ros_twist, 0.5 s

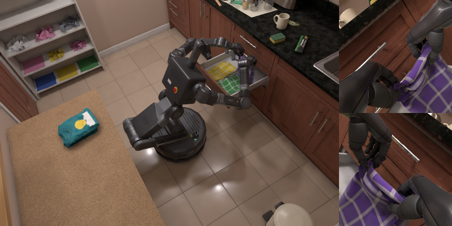R 702 -31 703, 31 17 -94, 83 43 35, 0, tips 19 39 125, 22 56 127, 3 52 126, -12 46 121, -28 49 109. L 691 84 722, 32 -13 -94, -87 36 -34, 0, tips 15 -44 122, 22 -58 125, 4 -55 124, -12 -51 122, -28 -53 109. Base. Camera -450 -1237 2229, 19 58 -80, 89 -44 -11

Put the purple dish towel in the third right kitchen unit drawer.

right_twist: {linear: {x: -0.068, y: -0.003, z: -0.077}, angular: {x: -0.07, y: 0.12, z: 0.06}}
right_gripper: {position: 0.000}
right_thumb: {thumb_x: 0.000, thumb_y: 0.000, thumb_z: 0.000}
right_index: {index_x: 0.000, index_y: 0.000, index_z: 0.000}
right_middle: {middle_x: 0.000, middle_y: 0.000, middle_z: 0.000}
right_ring: {ring_x: 0.000, ring_y: 0.000, ring_z: 0.000}
right_little: {little_x: 0.000, little_y: 0.000, little_z: 0.000}
left_twist: {linear: {x: -0.075, y: -0.005, z: -0.079}, angular: {x: 0.06, y: 0.11, z: -0.06}}
left_gripper: {position: 0.000}
left_thumb: {thumb_x: 0.000, thumb_y: 0.000, thumb_z: 0.000}
left_index: {index_x: 0.000, index_y: 0.000, index_z: 0.000}
left_middle: {middle_x: 0.000, middle_y: 0.000, middle_z: 0.000}
left_ring: {ring_x: 0.000, ring_y: 0.000, ring_z: 0.000}
left_little: {little_x: 0.000, little_y: 0.000, little_z: 0.000}
cmd_vel: {linear: {x: 0.000, y: 0.000}, angular: {z: 0.000}}
